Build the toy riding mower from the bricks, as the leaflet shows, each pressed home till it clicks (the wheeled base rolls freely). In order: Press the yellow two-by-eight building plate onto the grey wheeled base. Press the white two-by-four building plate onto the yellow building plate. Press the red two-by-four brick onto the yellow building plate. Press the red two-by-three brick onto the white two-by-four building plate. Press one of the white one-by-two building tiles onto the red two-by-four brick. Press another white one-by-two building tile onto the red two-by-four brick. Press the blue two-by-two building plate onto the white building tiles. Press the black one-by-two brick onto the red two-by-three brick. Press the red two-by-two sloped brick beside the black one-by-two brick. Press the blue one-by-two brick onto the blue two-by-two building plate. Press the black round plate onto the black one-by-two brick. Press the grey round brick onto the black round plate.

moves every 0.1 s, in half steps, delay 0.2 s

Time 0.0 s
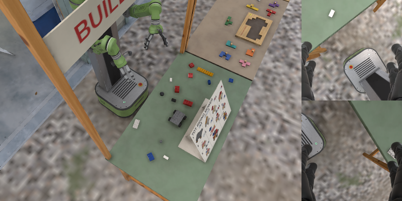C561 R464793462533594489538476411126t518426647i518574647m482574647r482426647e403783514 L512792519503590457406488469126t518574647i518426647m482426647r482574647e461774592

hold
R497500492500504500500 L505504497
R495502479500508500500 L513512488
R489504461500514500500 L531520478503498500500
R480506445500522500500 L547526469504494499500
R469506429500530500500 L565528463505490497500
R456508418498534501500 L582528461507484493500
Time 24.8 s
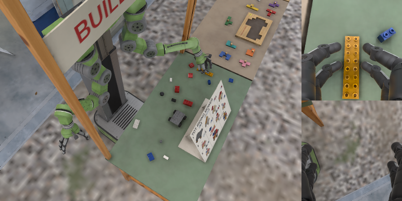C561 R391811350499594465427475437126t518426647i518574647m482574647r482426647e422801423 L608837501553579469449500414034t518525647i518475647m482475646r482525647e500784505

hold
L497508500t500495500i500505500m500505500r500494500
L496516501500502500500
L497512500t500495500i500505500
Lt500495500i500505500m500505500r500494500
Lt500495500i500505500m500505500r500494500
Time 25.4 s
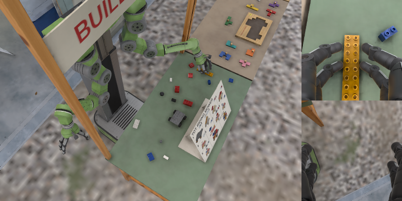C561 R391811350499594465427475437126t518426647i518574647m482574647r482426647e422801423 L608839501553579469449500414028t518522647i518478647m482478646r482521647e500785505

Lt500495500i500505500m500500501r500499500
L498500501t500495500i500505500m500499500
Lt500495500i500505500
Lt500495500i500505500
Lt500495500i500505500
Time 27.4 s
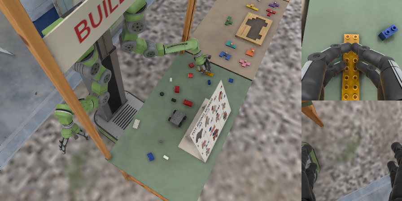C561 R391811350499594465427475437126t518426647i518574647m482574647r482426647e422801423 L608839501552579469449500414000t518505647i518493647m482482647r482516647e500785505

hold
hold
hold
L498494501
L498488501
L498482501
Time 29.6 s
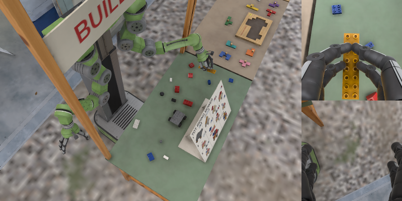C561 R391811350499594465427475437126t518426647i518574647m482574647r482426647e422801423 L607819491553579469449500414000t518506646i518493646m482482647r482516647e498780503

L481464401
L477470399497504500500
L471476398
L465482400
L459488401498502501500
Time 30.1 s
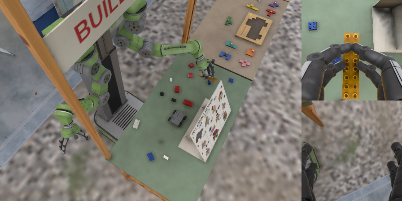C561 R391811350499594465427475437126t518426647i518574647m482574647r482426647e422801423 L602809464553579468448500415000t518506646i518493646m482482647r482516647e495777499

L453490403
L448494407500504500500e489504488
L442500409e489506488
L435506413e486504490
L432508419498502501500e485502493
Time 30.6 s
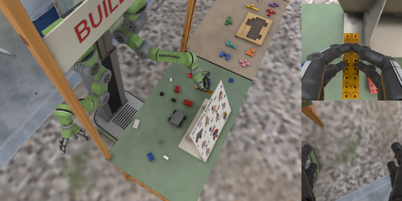C561 R391811350499594465427475437126t518426647i518574647m482574647r482426647e422801423 L590806438552579467446501416000t518506646i518493646m482482647r482516647e493776495

L427512422
L426516425498504501500
L423524430
L423530434
L424542439500502500500
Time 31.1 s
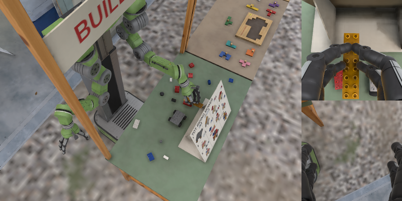C561 R391811350499594465427475437126t518426647i518574647m482574647r482426647e422801423 L571810416551579466445500417000t518506646i518493646m482482647r482516647e489777493

L429550442
L444554456i500504499
L461554474498502501500
L481544487
L493530497
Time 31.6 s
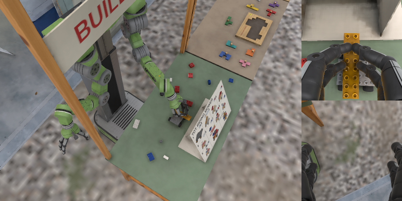C561 R391811349499594465427476437126t518426647i518574647m482574647r482426647e422801423 L553823401551579466444501417000t518506646i518493646m482482647r482516647e486780491

L498514501
L498506501
hold
L500498503
hold
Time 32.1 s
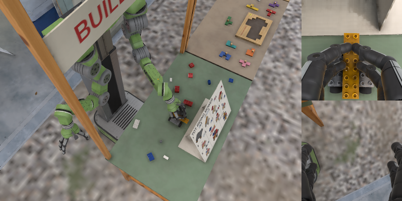C561 R391811350499594465427476437126t518426647i518574647m482574647r482426647e422801423 L552829400550579466444500417000t518506646i518493646m482482647r482516647e486782491

hold
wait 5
L490500507505500507500
L484502512508502511500
L487502509506502508500
L495502503
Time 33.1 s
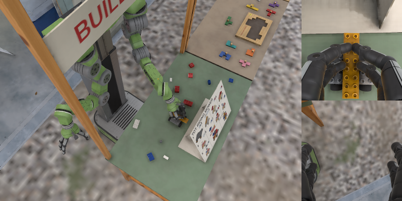C561 R391811349499594465427476437126t518426647i518574647m482574647r482426647e422801423 L551828401548581467443500418000t518506646i518493646m482482647r482516647e486781491

L498504501
L500508503
L500508503
L500506503
hold
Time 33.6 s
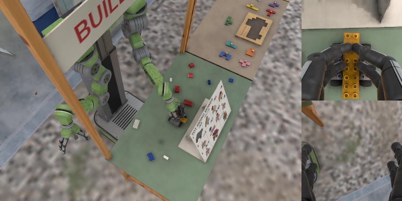C561 R391811349499594465427476437126t518426647i518574647m482574647r482426647e422801423 L549830402546583468443500418000t518506646i518493646m482482647r482516647e486781490

hold
L500510503
L500518503
L500524503
L500528503501500502500
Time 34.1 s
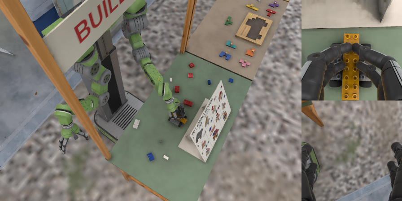C561 R391811350499594465426476437126t518426647i518574647m482574647r482426647e422801423 L549831401546583468443500418000t518506646i518493646m482482646r482516647e486781490

L501532504
L502538506
L502540506
L502542506
L502542506
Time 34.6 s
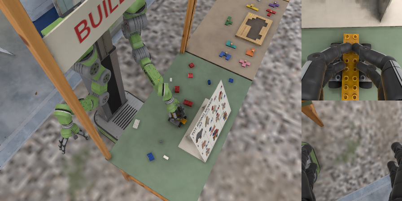C561 R391811350499594465426476437126t518426647i518574647m482574647r482426647e422801423 L549832401546582467443499418000t518506646i518493646m482481645r482516646e486781490

hold
hold
L503538508
L501522509
L501506509
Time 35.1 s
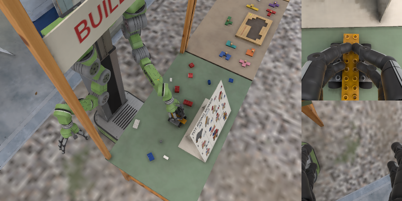C561 R390811350499594465426476437126t518426647i518574647m482574647r482426647e422801423 L549832401546582467443499418000t518506646i518493646m482481645r482516645e487782490

L502502506
R501498502
hold
hold
hold
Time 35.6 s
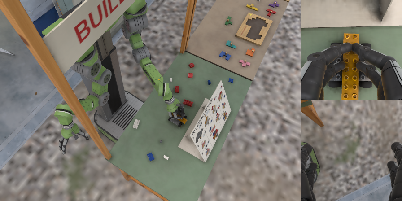C561 R391811350499594465427476437126t518426647i518574647m482574647r482426647e422801423 L549832401545583468443500418000t518506646i518493646m482481646r482516647e486781490

hold
hold
L500502503
L500500503t500503500i500498499m500504499r500497499
Lt500512501i500489501m500499500r500503500
Lt500517501i500483501m500496500r500507500
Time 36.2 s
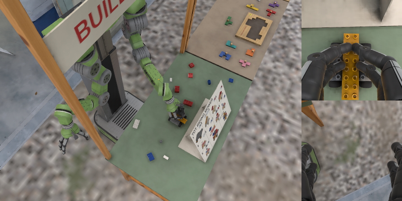C561 R391811350499594465427476437126t518426647i518574647m482574647r482426647e422801423 L549832402546583468443500418000t518506646i518493646m482482646r482516647e486781490

Li500485501m500495500r500508500
L498498501t500507500m500495500
L500494500i500497500m500498500r500502500
L500492500
L501484502t500499500
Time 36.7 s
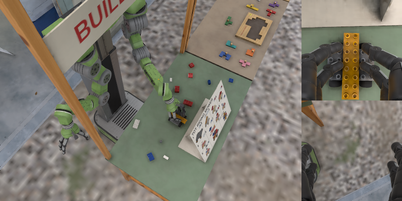C561 R391811350499594465427476437126t518426647i518574647m482574647r482426647e422801423 L549832402546583468443500418031t518523647i518477647m482477646r482523647e486781490

L500478503
L500484503
hold
hold
hold
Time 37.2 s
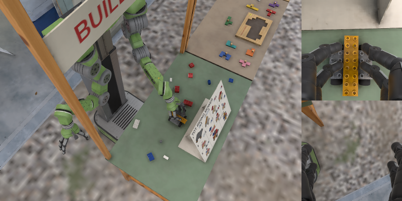C561 R391811350499594465427476437126t518426647i518574647m482574647r482426647e422801423 L549828402546583468443500418030t518523647i518476647m482477646r482523647e486780490

hold
L493492500500504500500t500506500i500495500m500495500r500505500
L484484499500510500500t500511500i500490500m500489500r500511500
L474484499500524500500t500516500i500485500m500484500r500516500
L468486496500538500500t500513500i500487500m500486500r500514500
L458492496500548500500
L451494493498556501500m500496500
L449496495498560501500
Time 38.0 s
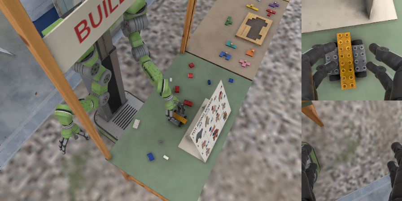C561 R391811350499594465427476437126t518426647i518574647m482574647r482426647e422801423 L544825401540583461430500429058t518538647i518463647m482463647r482537647e485780493

L448496493500560500500
L447500494500560500500
L448502496498560501500
L448502496500562503500
L448502493501562502500
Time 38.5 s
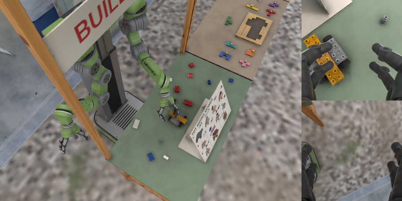C561 R391811350499594465427476437126t518426647i518574647m482574647r482426647e422801423 L530824398515583447403501474065t518541647i518460647m482459647r482541647e482780498

L448504493500562500500
L448504496500560503500
L446506497500560503500
L448506496501560502500
L448506496501562502500
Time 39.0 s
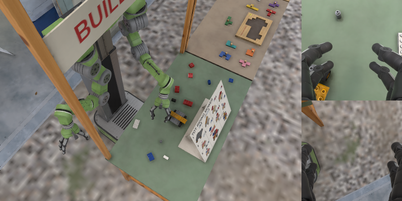C561 R391811350499594465427476437126t518426647i518574647m482574647r482426647e422801423 L515826396484583447405501530065t518541647i518460647m482459647r482541647e485780495

L449506497501562502500
L449508497501560502500
L447508498500560500500
L449510497498560501500
L449512497501560502500
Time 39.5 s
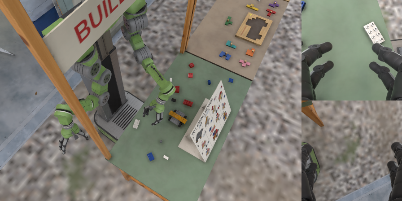C561 R391811350499594465427475437126t518426647i518574647m482574647r482426647e422801423 L500828396458583464435500576065t518541647i518460647m482459647r482541647e489779486

L450510499501560502500
L450512499500560500500e506494447
L450514499500560500500e502494444
L452516498500558500500e498492442
L457516499500550500500e496492449
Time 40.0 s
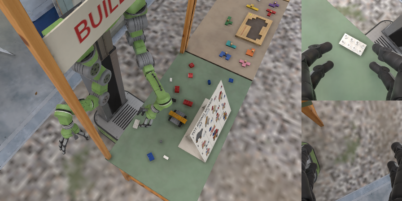C561 R391811349499594465427475437126t518426647i518574647m482574647r482426647e422801423 L486831395445583492486500599065t518541647i518460647m482459647r482541647e492777472

L466518500500540500500
L477518502500524500500
L484518502498512501500
hold
L498502501
